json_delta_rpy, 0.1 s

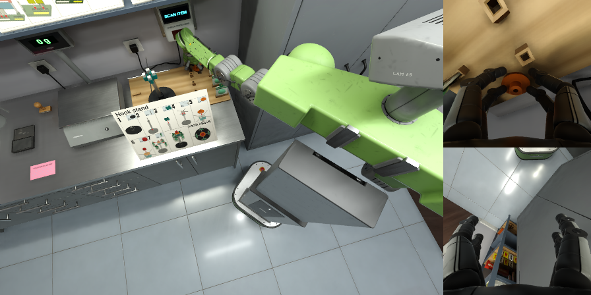R 579 -210 142, 0 0 -100, 0 100 0, 126, tips 18 -74 147, 18 74 147, -18 74 147, -18 -74 147. L 248 791 30, 14 5 -99, -29 96 1, 35, tips 18 26 147, 18 -26 147, -18 -26 146, -18 25 146. Base. Camera -322 165 1032, 24 20 -95, 58 -81 -2

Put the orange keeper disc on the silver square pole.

{"left": {"position": {"x": 0.1, "y": -0.6, "z": -0.2}}}
